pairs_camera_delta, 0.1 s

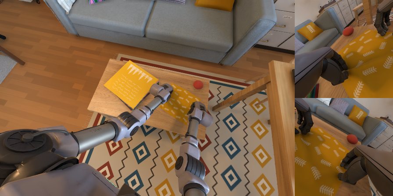R 337 83 916, -10 29 95, 38 -87 31, 18, tips 15 29 124, 22 62 125, 5 64 125, -12 63 122, -31 63 110. L 163 -26 960, 11 42 90, -72 66 -22, 7, tips 16 -40 121, 22 -61 124, 5 -62 124, -12 -61 121, -31 -63 110. Base. Camera 1319, 0 -36 -93

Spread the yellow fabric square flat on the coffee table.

R: position x=+2 y=-5 z=+4 rotation rx=+0.1 ry=+0.0 rz=+0.0 grip=-7 thumb thumb_x=+0 thumb_y=+4 thumb_z=+0 index index_x=+0 index_y=-3 index_z=+1 middle middle_x=+0 middle_y=-4 middle_z=+1 ring ring_x=+0 ring_y=-5 ring_z=+0 little little_x=+1 little_y=-6 little_z=+0 | L: position x=+4 y=-3 z=+2 rotation rx=-0.1 ry=+0.0 rz=+0.0 grip=-5 thumb thumb_x=+0 thumb_y=-3 thumb_z=-1 index index_x=+0 index_y=+3 index_z=+0 middle middle_x=+0 middle_y=+2 middle_z=+0 ring ring_x=+0 ring_y=+1 ring_z=+0 little little_x=+1 little_y=+3 little_z=+0 | base forward=+0 left=+0 turn_left=+0.0
